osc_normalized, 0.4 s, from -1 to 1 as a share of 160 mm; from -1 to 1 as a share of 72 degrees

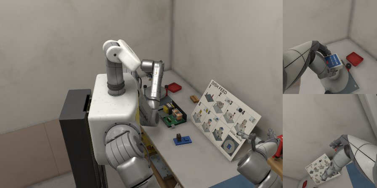R 578 -106 436, -7 97 -24, 99 4 -12, 104, tips 9 -10 133, 25 112 135, 7 113 135, -11 113 131. L 252 778 181, 40 16 -90, 36 -93 -1, 50, tips 13 -19 134, 26 -84 135, 7 -85 135, -11 -47 60. Base. Camera 145 -897 1165, 0 83 -55, 100 -3 -4

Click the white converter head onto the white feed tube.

[-0.001, 0.002, 0.001, 0.000, 0.000, 0.000, -1.00, 0.000, 0.000, 0.000, 0.000, 0.000, 0.000, 0.000, 0.000, 0.000, 0.000, 0.000, 0.000, 0.003, 0.002, 0.009, 0.000, 0.000, 0.000, -0.01, -0.025, 0.260, 0.080, 0.017, -0.153, 0.032, 0.008, -0.154, 0.045, 0.000, 0.000, 0.000, 0.000, 0.000, 0.000]
